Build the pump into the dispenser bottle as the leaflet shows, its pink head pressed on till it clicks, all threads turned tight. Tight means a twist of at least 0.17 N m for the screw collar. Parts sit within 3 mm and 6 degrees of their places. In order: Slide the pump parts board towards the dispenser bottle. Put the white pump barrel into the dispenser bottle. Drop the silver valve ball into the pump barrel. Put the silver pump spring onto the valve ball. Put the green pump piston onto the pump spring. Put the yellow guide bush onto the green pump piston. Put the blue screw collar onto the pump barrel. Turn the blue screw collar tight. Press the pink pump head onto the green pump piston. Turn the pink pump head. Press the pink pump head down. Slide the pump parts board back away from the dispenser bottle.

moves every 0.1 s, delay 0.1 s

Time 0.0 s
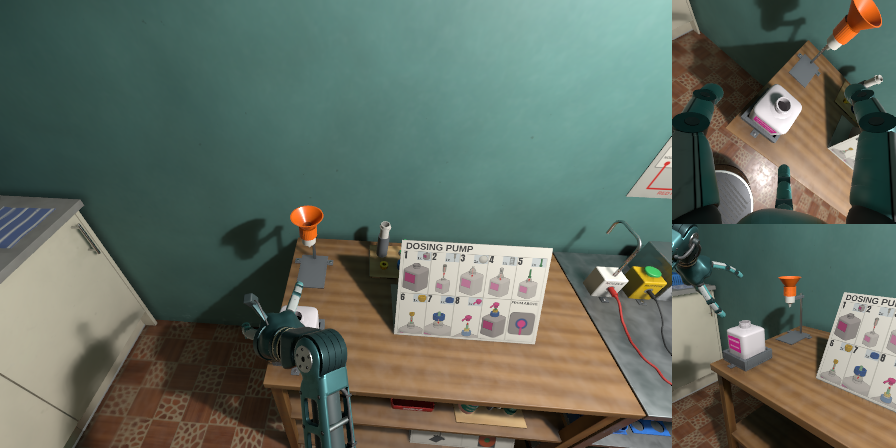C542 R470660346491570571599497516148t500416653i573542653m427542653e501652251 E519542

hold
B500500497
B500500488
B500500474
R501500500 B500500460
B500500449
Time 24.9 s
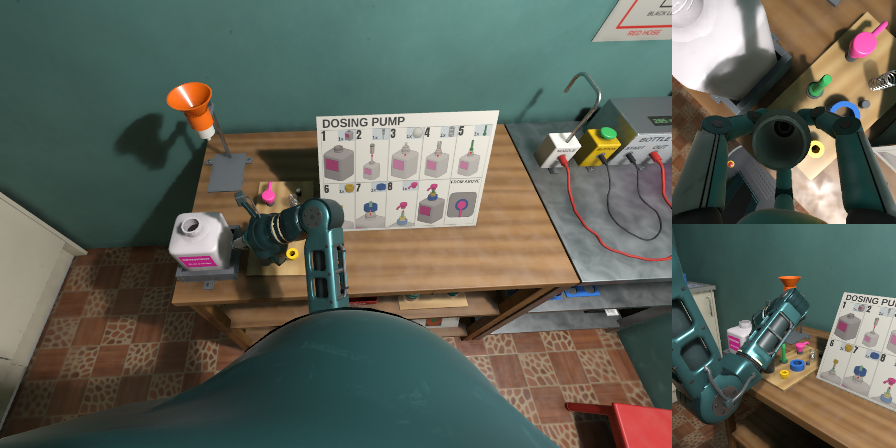C558 R455663339462588529590528532037t500474652i522513652m475514651e499644267 E508558

Rt501519492i480481486m514489495
Rt501518492i480481486m514489495
Rt501518492i480481485m514489495
Ri480481486m514489495
Rt501519492i480481486m514489495
R500499498500500500500t501519492i480481486m513489495
R499499493500501500500i480481485m513489495
R497499486501503500500t501519492i480481485m513489495
R496500478501504501500t501518492i480481486m513489495
R496499473501505501500t501518492i480481486m513489495
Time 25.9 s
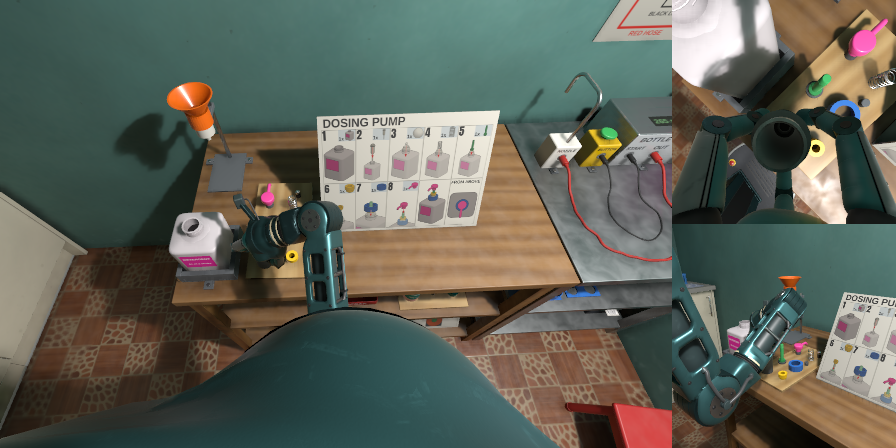C558 R455663336463588529591528531037t500474652i522513652m475514652e499645264 E508558

R496499471501505501500t501518492i480481486m513489495
R495499471501505501500t501519492i480481486m513489495
R495500473501505501500t501519492i480481486m513489495
R495500476501505501500t501519492i480481486m513489495
R496500482501504502500t501518492i480481485m513489495
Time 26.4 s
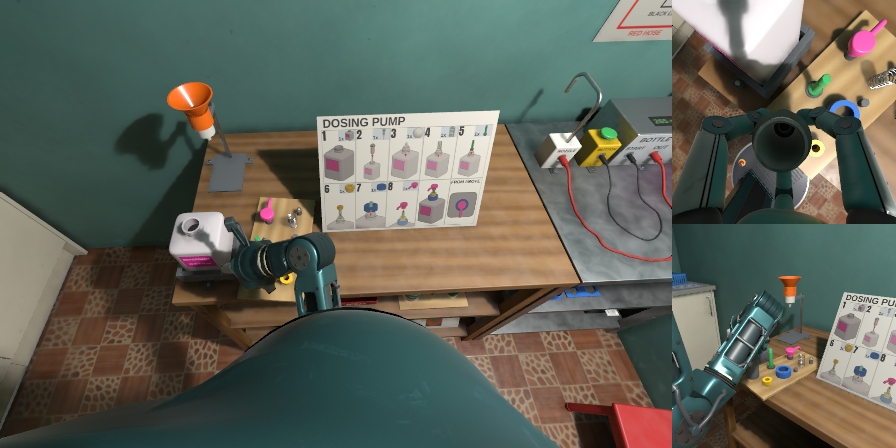C558 R452663322466588533593528523037t500474652i522513652m475514652e500647249 E508558

R498500487t501518492i480481485m513489495
R499500493501501501500t501518492i480481485m513489495
Rt501518492i480481485m513489495
Rt501518492i480481486m513489496
Rt501518492i480481486m513489496
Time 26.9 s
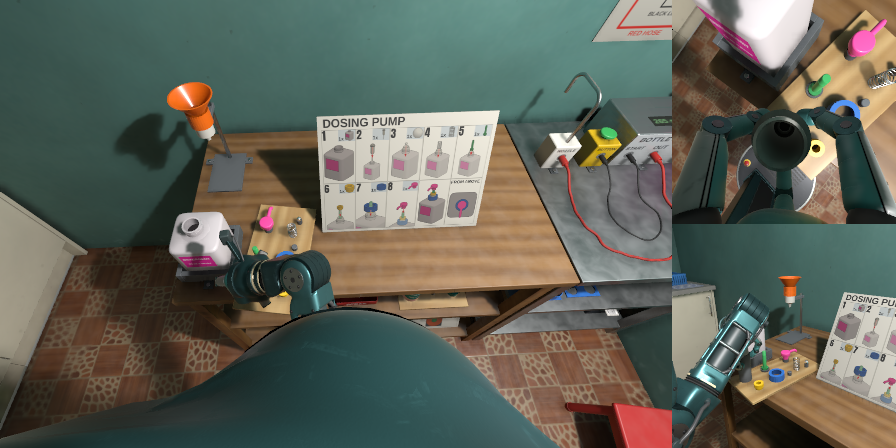C558 R451663317466588534594528520037t500474652i522513652m475514651e501647243 E508558

R500500500500500501500t500513495i485488491m509492497
Rt500504499i496496498m503498499
Rt500499500i501500500m499500500
Rt500499500m499501500
Rt500498500i501501500m498501500
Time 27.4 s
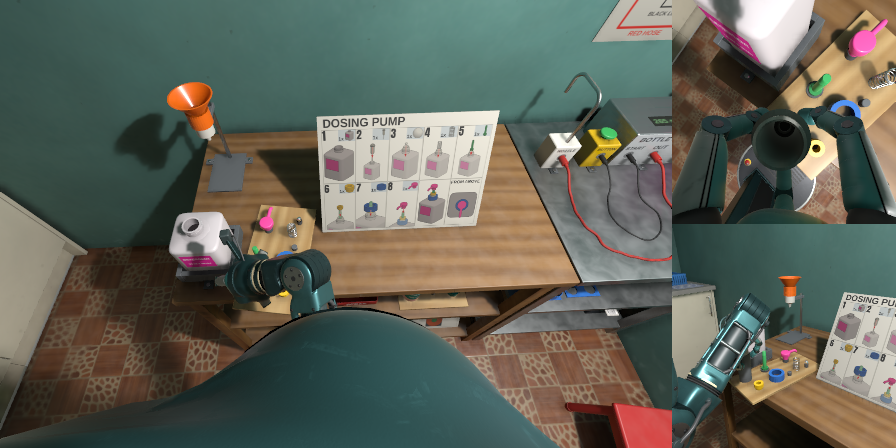C558 R451663317466588534594529520040t500472653i524514652m474515652e501647243 E508558

Rt500498500i501501500m498501500
Rt500493499i506504499m494503500
Rt500490500i510506500m491505501
Rt500492500i508505500m493504501
Rm497502500
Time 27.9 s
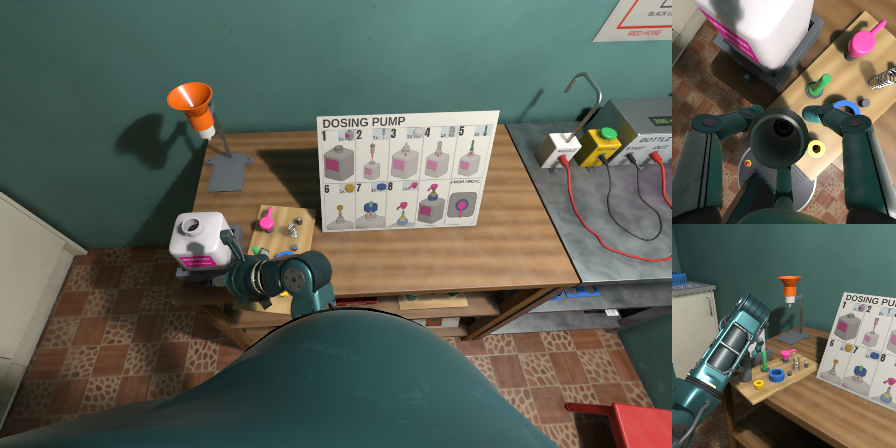C558 R451663317466587534594529520057t500463652i531518652m467519652e501647243 E508558

hold
Rm501500500
hold
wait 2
R500499500
R500495500e500496500
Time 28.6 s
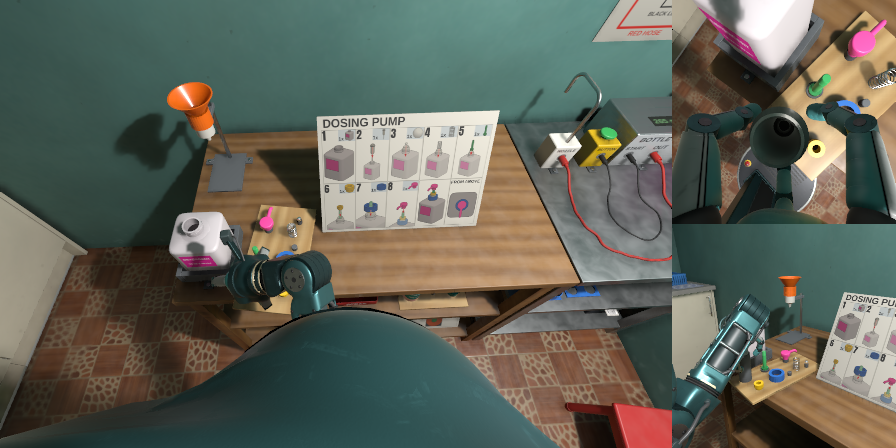C558 R451663317466587534594529520062t500461653i534519652m466520652e501647243 E508558

R500489500e500489500
R500482500e500482500
R500476500e500479501
R500472500e499478503
R500475500e500478502
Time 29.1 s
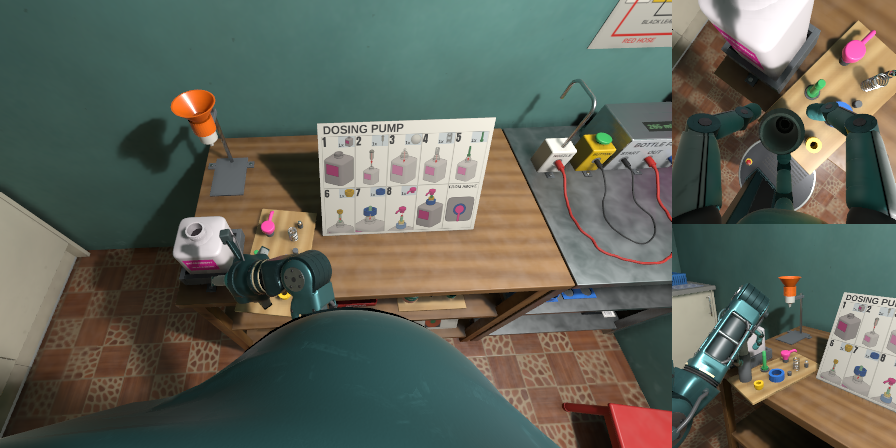C558 R451662317466587534594529520062t500461653i534519652m466520652e501647243 E508558

R500478500e500478500
R500480500e500478499
R500477500e500478500
R500478500e500478500
R500478500e500478500
